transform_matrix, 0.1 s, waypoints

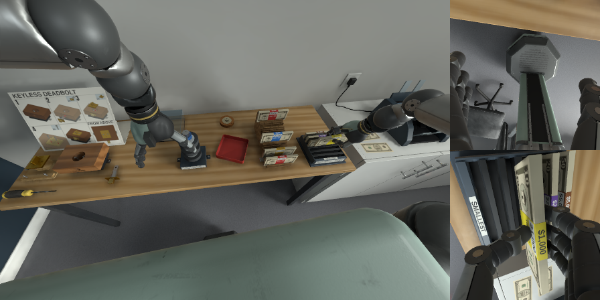R 471 -608 123, 35 -1 -94, 93 -7 35, 6, tips 0 -1 142, 23 22 149, 0 23 149, -23 23 150. L 396 107 313, 0 0 -100, 0 -100 0, 126, tips 0 76 145, 23 -74 147, 0 -74 147, -23 -74 147. Base. Camera 125 -15 678, 57 -10 -82, -18 -98 0
right matrix: 0.075 0.934 0.350 0.471 0.997 -0.075 -0.015 -0.608 0.013 0.350 -0.937 0.123; gripper: 0.006; thumb: 0.000 -0.001 0.142; index: 0.023 0.022 0.149; middle: 0.000 0.023 0.149; ring: -0.023 0.023 0.150
left matrix: 1.000 0.001 -0.002 0.396 0.001 -1.000 0.002 0.107 -0.002 -0.002 -1.000 0.313; gripper: 0.126; thumb: 0.000 0.076 0.145; index: 0.023 -0.074 0.147; middle: 0.000 -0.074 0.147; ring: -0.023 -0.074 0.147
base: 0.000 0.000 0.000

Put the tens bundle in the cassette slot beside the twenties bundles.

right matrix: 0.066 0.933 0.353 0.472 0.993 -0.095 0.063 -0.605 0.093 0.347 -0.933 0.111; gripper: 0.000; thumb: 0.000 0.004 0.139; index: 0.023 0.018 0.148; middle: 0.000 0.019 0.149; ring: -0.023 0.019 0.149
left matrix: 1.000 0.001 -0.001 0.397 0.001 -1.000 0.001 0.107 -0.001 -0.001 -1.000 0.312
